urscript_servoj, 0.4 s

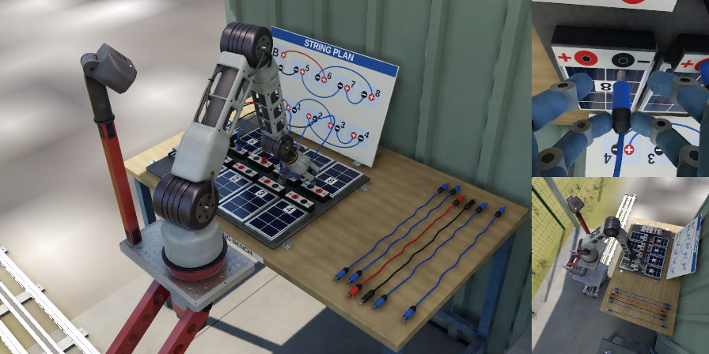R joints -12 41 128 11 -24 -96, 781 102 103, 58 4 -81, -10 99 -2, 43, tips 18 -29 147, 18 30 147, -18 14 145, -18 -14 145. Torso joints 513. Camera -415 -1007 1267, 55 60 -58, 71 -70 -6
servoj([-0.2169, 0.7129, 2.2284, 0.1982, -0.4273, -1.6700])
rq_move(167)
set_thumb([0.018, -0.029, 0.147])
set_index([0.018, 0.030, 0.147])
set_middle([-0.018, 0.014, 0.145])
set_ring([-0.018, -0.014, 0.145])
set_torso([0.513])

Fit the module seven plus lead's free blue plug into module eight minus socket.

servoj([-0.2178, 0.7344, 2.2314, 0.1745, -0.4548, -1.6414])
rq_move(168)
set_middle([-0.018, -0.004, 0.136])
set_ring([-0.018, 0.005, 0.136])
